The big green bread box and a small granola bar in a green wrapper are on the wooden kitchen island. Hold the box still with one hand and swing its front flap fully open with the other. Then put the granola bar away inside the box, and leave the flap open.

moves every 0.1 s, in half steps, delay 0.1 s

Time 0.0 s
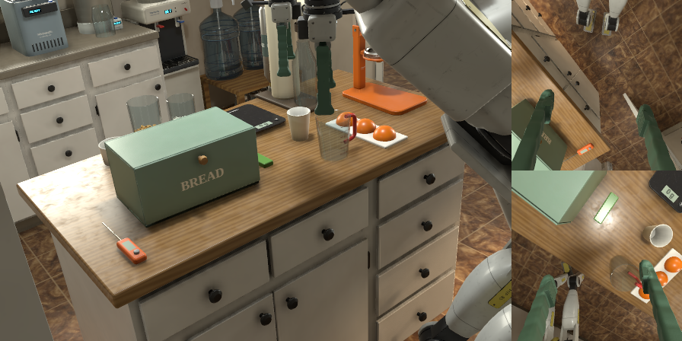C528 R511619617500600500515500599124e574525652 L524604515500600500485500401124e518518441

hold
R500502500 L500502500
Re498496500 Le498496502
R500502500e496490500 L500502500e496492502
R500502500e494484499 Le496486502
R500506500e492480499 L500504500e496484504
Re492476499 Le498480504
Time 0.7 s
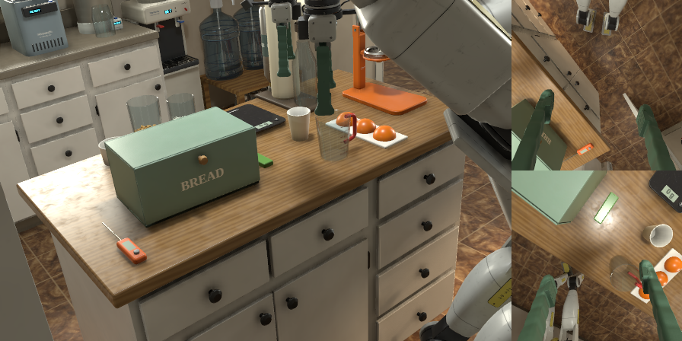C528 R511619617500600500515500599124e573523652 L525604515500600500485500401124e517516442

Re492474497 Le500478504
Re492474495 Le504476502
Re495474493 Le506476503
Re497474492 Le508478503
R500498500e499476490 L500500500e510478503
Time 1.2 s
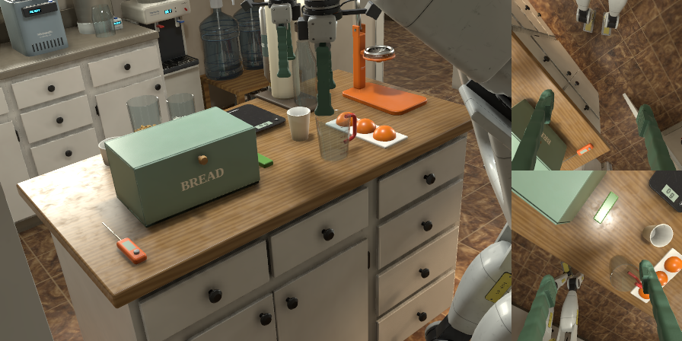C528 R511620617500600500515500599124e571516650 L524604515500600500485500401124e518510443

Re499480490 L500500500e512480501
R500498500e501484492 L500498500e512484501
Re501488494 L500498500e510488503
R498494500 Le512488497
hold
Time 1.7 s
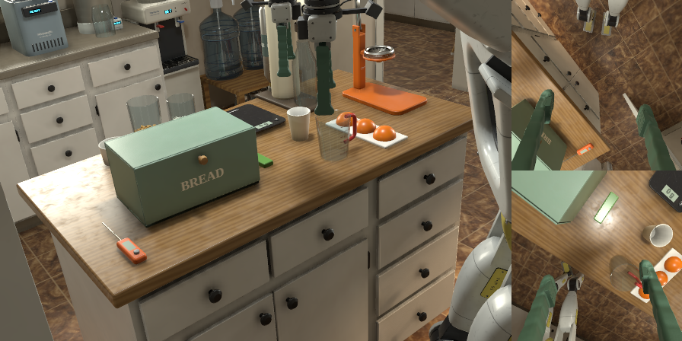C528 R510619617500600500515500599124e571510647 L524604515500600500485500401124e521504444

R500498500
hold
hold
hold
R498494522495494512500e536518538 L487508511504488498460
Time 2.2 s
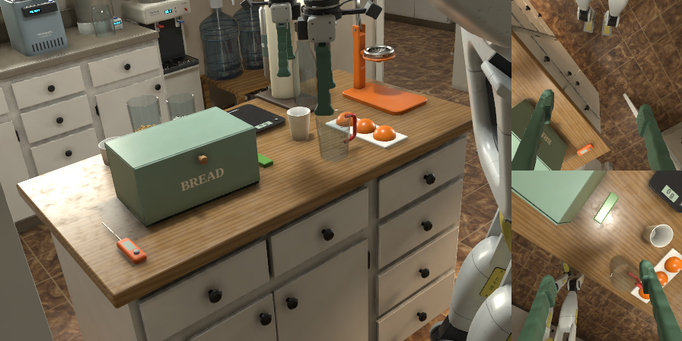C528 R510619617500600500515500599124e571510647 L524604515500600500485500401124e522504444

R493488546491488525500 L471518523509474495460
R492488563490484539500e614524580 L458526536511462493460
R493490568489480547500e635524572 L451530543513454491460
R498494558491482547500e636532564 L452532541513454491460
R499498546495486546500e625548555 L452530535513456493460
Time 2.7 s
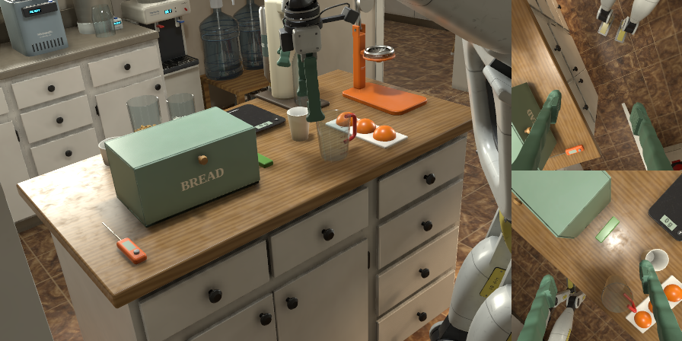C528 R509617627479598493505508600124e593516663 L517609520504600506507506400105e516512443

R499502532498490540500e604558545 L459526528513462495466
R500510520499494532500e577562534 L468522523511470495500
R499508514501498528500e566560527 L470514523508476497500
R501510514501498526500e560566522 L474516521506478497500
R501514508502498524500e556570520 L476518520506476497500
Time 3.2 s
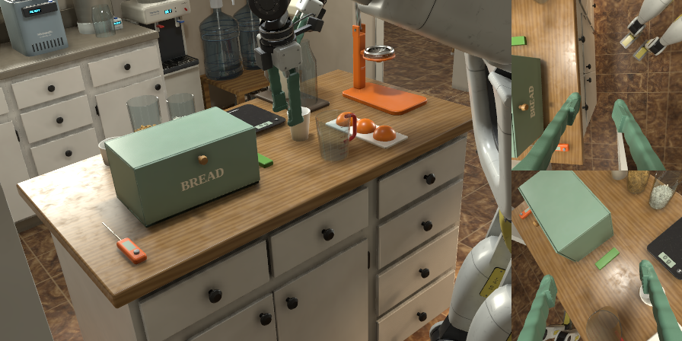C528 R509618637444582485490511599124e619531674 L506616529506598519543515411050e511522443

R496516500503500526500e545556513 L472516521508474497500
R495520493503500526500e536532506 L470518523508472497500
R495520491503502526500e524512500 L468518523508472497500
R490528483505506529500e510532505 L463526528511466495500
R481534470507508533500 L452532539515456493500
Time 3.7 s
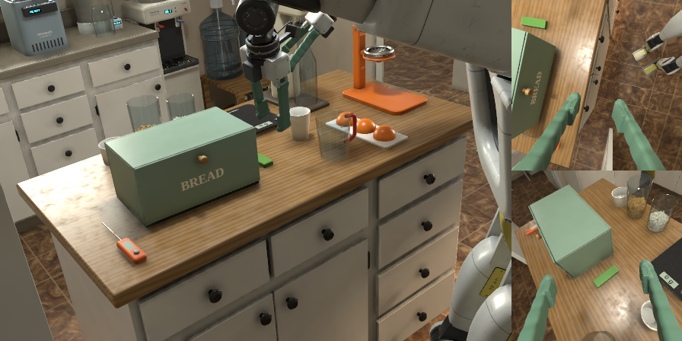C528 R508622638428568486487506599124e629543677 L499621535505596526563518424050e508530443

R474536461505512529500 L450534539515456491500
R466530462506514521500 L454530536513460493500
R460528462505516515500e474654495 L457526532511462495500
R452524461505516511500e459650484 L461526530511464495500
R442516460506514505500e438630476 L463524530513464495500
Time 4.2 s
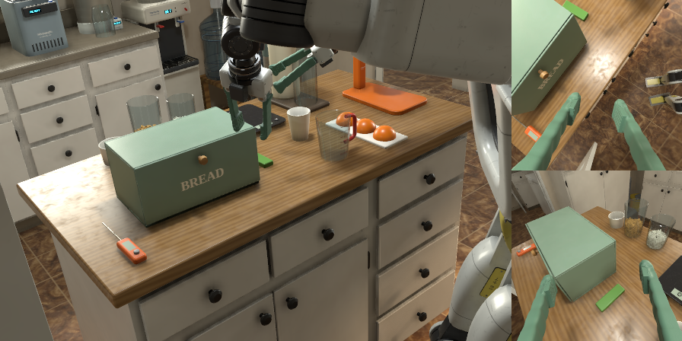C528 R500632628413549499498498600124e626574679 L485630545499592538589519458050e504542445

R437518463504514498500e423614468 L463528528511464495500
R431512469503514494500e407592462 L461526528511466495500
R428510477501514490500e394572457 L461528528511466495500
R428504481499512488500e386552454 L463524528511466495500
R437506484499508486500 L469524525511470495500
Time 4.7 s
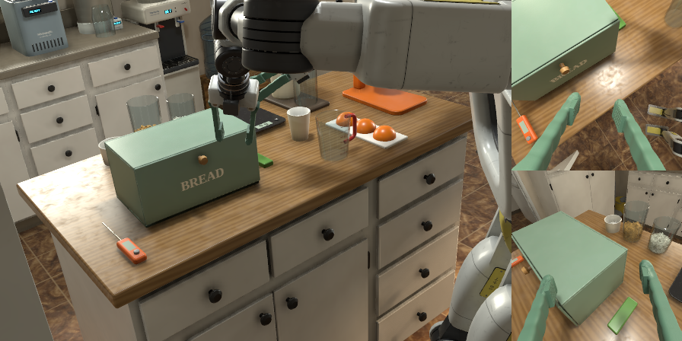C528 R483636619414550512510495599124e604602669 L475637553490589545598516491050e503552448

R443502488499506486500 L472520521508474497500
R446498493497506486500 L474518521508476497500
R443500490496506483500 L471522523508474497500
R427500483494504477500 L465528527511466495500
R416500475491502471500 L459532532511460493500
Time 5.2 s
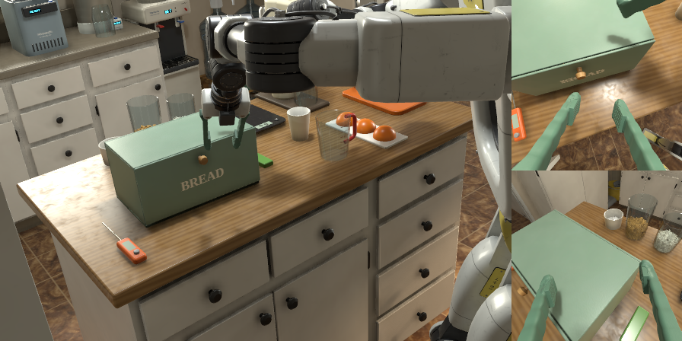C528 R466636615422561515516495599124e578608656 L467643559482586548598511518050e503560453

R422512472491500471500e391450441 L459536532511460493500
R438530476490500475500e421442462 L465534531511464495500
R463538490494500483500e460466480 L475528524510470497500
R486536499497500492500 L484520518508478499500
R500526500498500498500 L493510509504488498500
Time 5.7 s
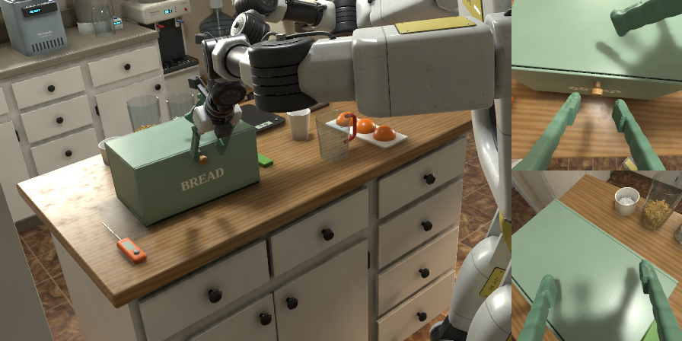C528 R448641609438578510515499599124e554598643 L457652567471582548587501550050e505571461

R502512500 L498504504
hold
hold
R506516499 L495524512
R510532497500502500500 L489544525
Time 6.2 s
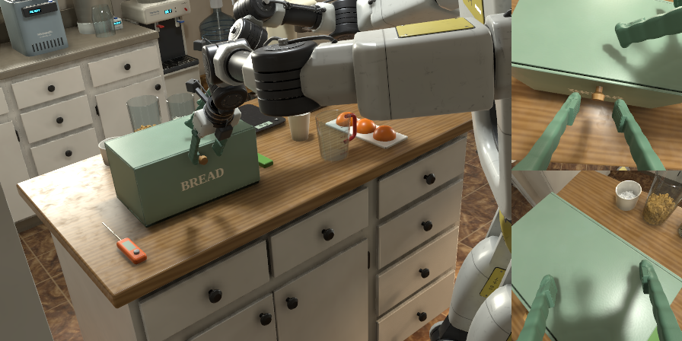C528 R448644609439579510515500599124e554599642 L456653568469582548584500555050e505572463

R508538499 L491544525500502502500
R502528500 L490524517500502502500
R500518500 L493512507
L498506502
hold
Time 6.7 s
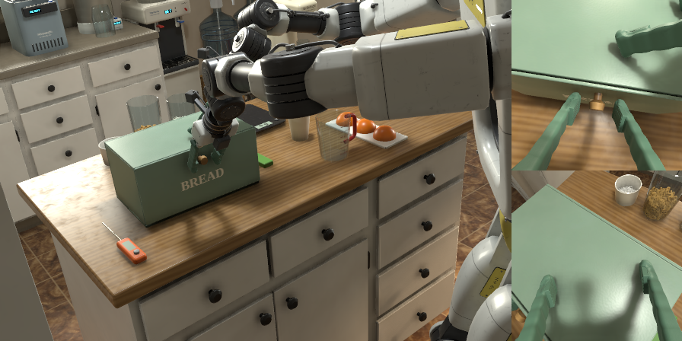C528 R449649609438578510516500599124e556603643 L454661573469582548584500554050e508577470

L496500502500500500461
hold
hold
hold
hold
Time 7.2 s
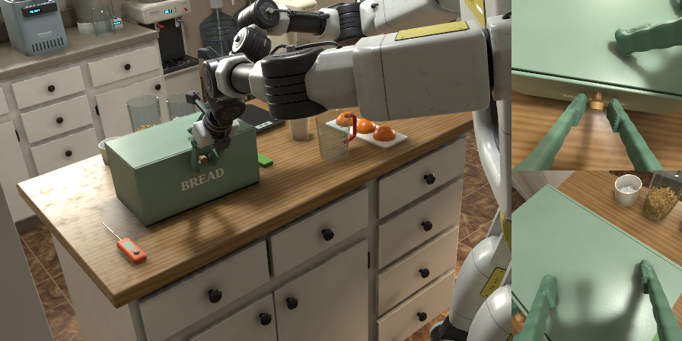C528 R449650609438578510516500599124e556603643 L454662573469582548584500554026e508578471

hold
hold
hold
L504500496
L509502487
L517508476
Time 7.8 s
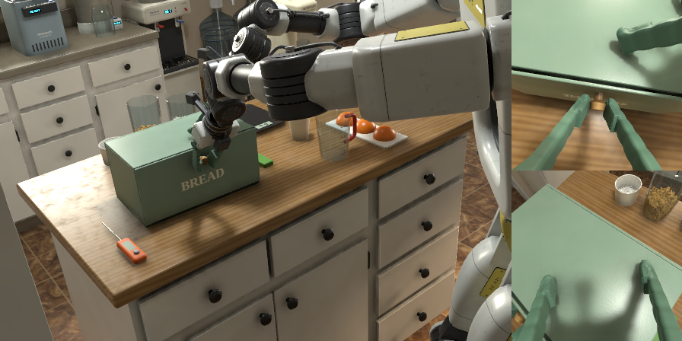C528 R449650609438578510516500599124e556603643 L454662572469582548584500554021e508578470

L522514466
L526522460
L529530457
L526536458
L522538466500500498514
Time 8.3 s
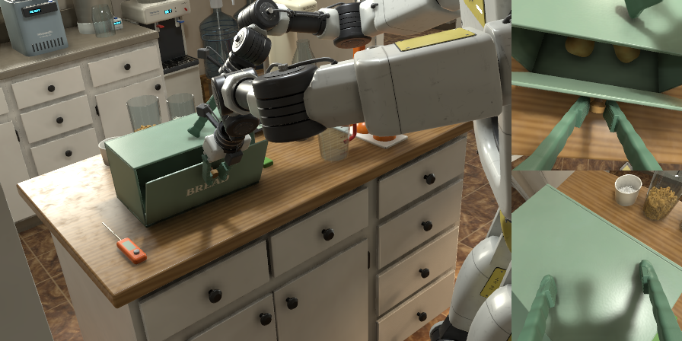C528 R449650609438578510516500599124e556603643 L461667562468581549584500554021e505580457

L512524481
L505512494
hold
L500504500
L506512484
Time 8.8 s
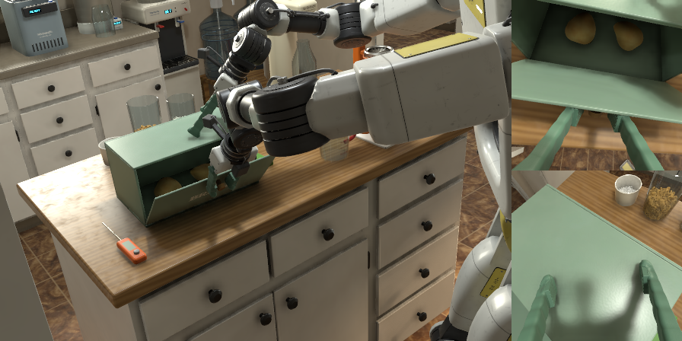C528 R449650609438578510516500599124e556603643 L463671558469582549584500554036e505583451

L515526469
L520542460
L524552460
L522552464
L517546472
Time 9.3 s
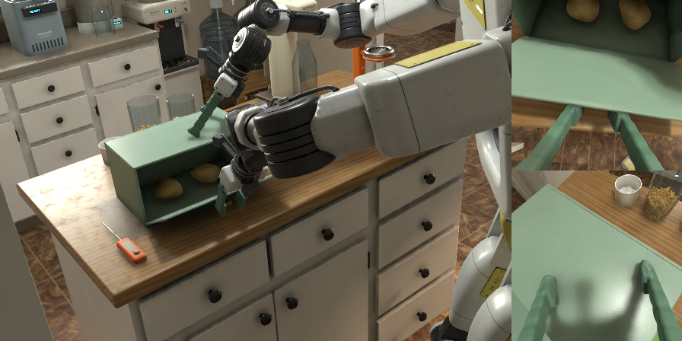C528 R449650609438578510516500599124e556603643 L469681549469582549584500554036e505588443

L512536479
L508526485
L505516488
L503508490
hold
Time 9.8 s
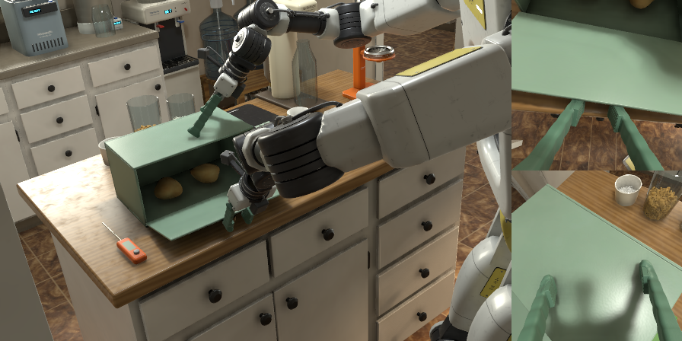C528 R449650609438578510516500599124e556603643 L472688544469582549584500554036e507593438

hold
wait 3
L496504502
hold
hold
hold
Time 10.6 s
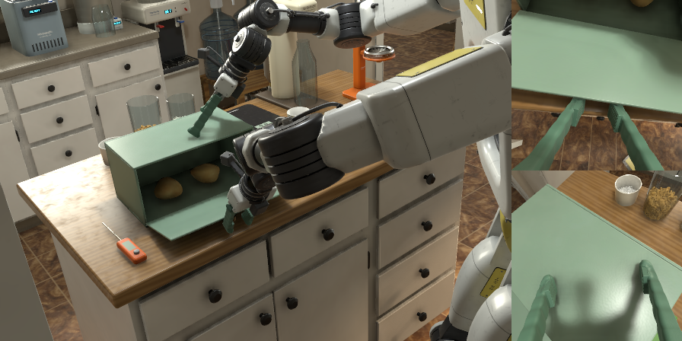C528 R449650609438578510516500599124e556603643 L472688544469582549584500554036e507593438

R511494507500500500500 L506498484
R524472517500500502490 L515494467
R545454535503502514460 L521486450
R568454547504504522460 L524478438500500500540
R585470555506506525460 L525472430498500500540
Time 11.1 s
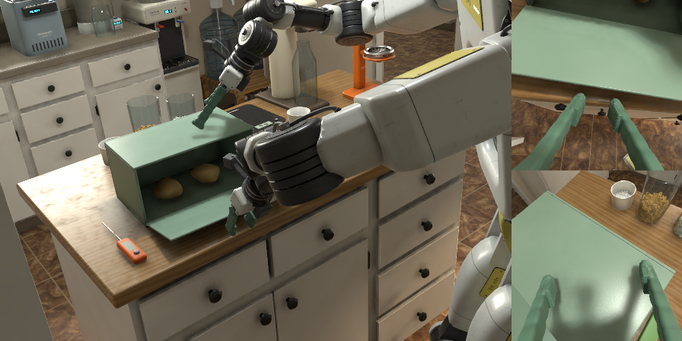C528 R452645611437577510517500599124e561602648 L474687539469582549584500554036e507592430

R587484553506510525460e615498572 L521468430500502500540e503468428
R589502549504514521460 L517468429500502498540
R590516543503516514500 L511466427500500498540
R587534533503518508500 L509462427500500498540
R584554523502522504500 L509462427500500498540
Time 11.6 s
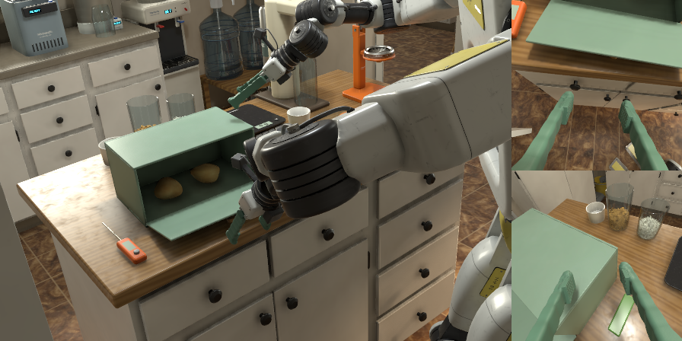C528 R478641627423560522527500596064e590602666 L480678518468581549584500554077e509585410

R570574507500526500500 L507462428498500500532
R549588493498528496500 L505462428
R522594484495530491500 L501464432
R506592481493532487500 L497466435
R498588484491532487500 L498470439e530470447
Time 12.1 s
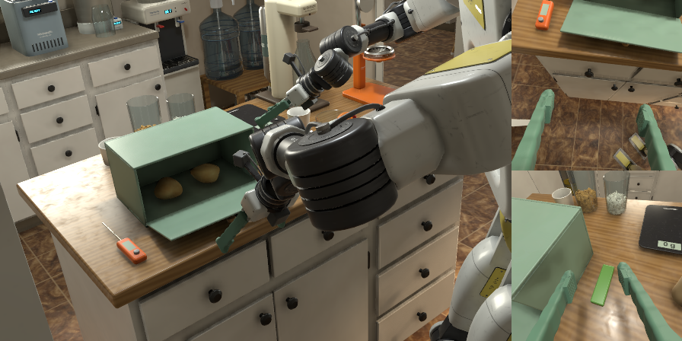C528 R494660628431562539550501587064e599612663 L482666499468582548584501554124e516576391

R491578491491530487500 L498472445e529470453
R488560499493524491500 L496478457
R492550501495520491500 L497486470
R492526503496512496500 L498492482
hold
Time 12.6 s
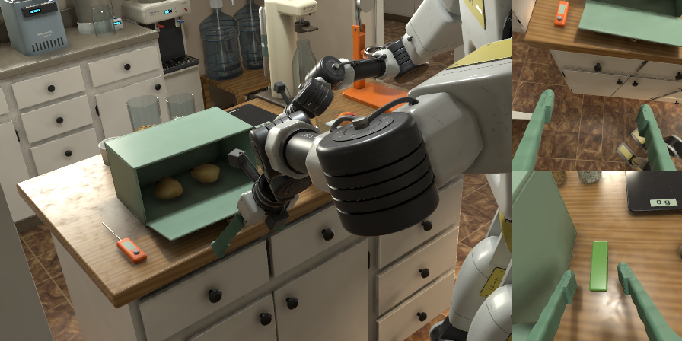C528 R492679626450571549570500572064e594632644 L481659485468582548584501554124e523570379

hold
R500502500 L500500502
hold
hold
R493512507
